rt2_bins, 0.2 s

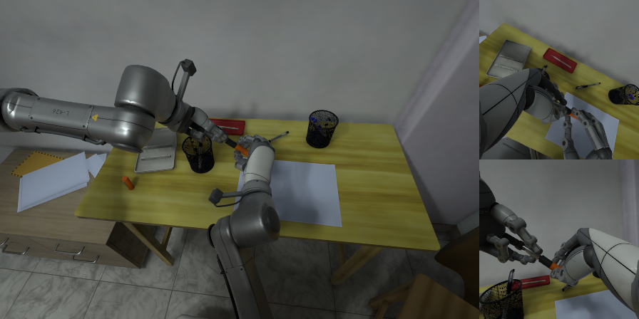R 608 -111 156, 70 50 -51, 71 -43 56, 9, tips 16 33 135, 25 59 135, 5 59 134, -12 69 132. L 608 -61 193, 4 -73 -68, -64 -54 55, 3, tips 17 -40 134, 26 -57 135, 6 -61 135, -11 -47 60. Base. Camera 199 -199 627, 61 14 -78, 16 -99 -6

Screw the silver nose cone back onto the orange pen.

0 128 128 128 128 128 128 255 128 128 128 128 128 128 128 128 128 128 128 128 128 128 128 129 127 127 255 128 128 128 128 128 128 128 128 128 128 128 128 128 128 128
